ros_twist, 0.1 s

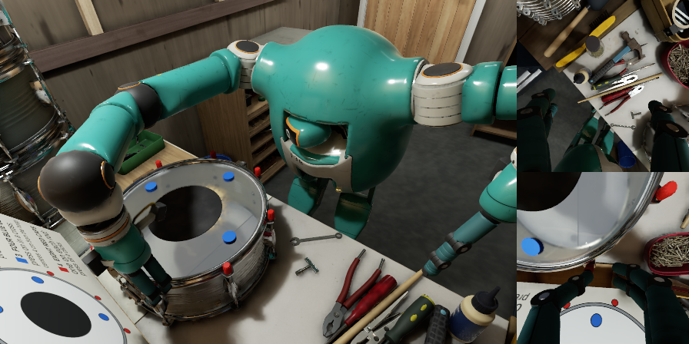R 619 -86 941, -1 1 -100, 0 100 1, 26, tips 0 -22 145, 12 21 146, -12 21 146. L 373 346 1028, 1 1 -100, 68 -73 0, 126, tips 0 75 146, 12 -74 146, -12 -74 146. Base. Camera 709 233 1378, -62 -45 -64, -54 84 -7

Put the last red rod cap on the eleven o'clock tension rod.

right_twist: {linear: {x: -0.003, y: -0.007, z: 0.088}, angular: {x: 0.00, y: 0.00, z: 0.00}}
right_gripper: {position: 0.026}
right_thumb: {thumb_x: 0.000, thumb_y: 0.000, thumb_z: 0.000}
right_index: {index_x: 0.000, index_y: 0.000, index_z: 0.000}
right_middle: {middle_x: 0.000, middle_y: 0.000, middle_z: 0.000}
left_twist: {linear: {x: 0.000, y: 0.000, z: 0.000}, angular: {x: 0.00, y: 0.00, z: 0.00}}
left_gripper: {position: 0.126}
left_thumb: {thumb_x: 0.000, thumb_y: 0.000, thumb_z: 0.000}
left_index: {index_x: 0.000, index_y: 0.000, index_z: 0.000}
left_middle: {middle_x: 0.000, middle_y: 0.000, middle_z: 0.000}
cmd_vel: {linear: {x: 0.000, y: 0.000}, angular: {z: 0.00}}
